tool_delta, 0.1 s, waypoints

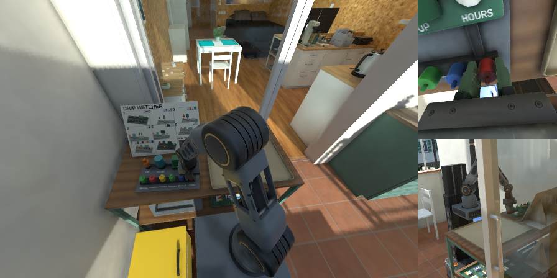R -91 643 346, -1 100 0, 100 1 7, 27. Base. Head -7 47. Camera 693, 0 73 68, 100 0 0

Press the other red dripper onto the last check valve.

R500500499499500500510 B500500500 E501500
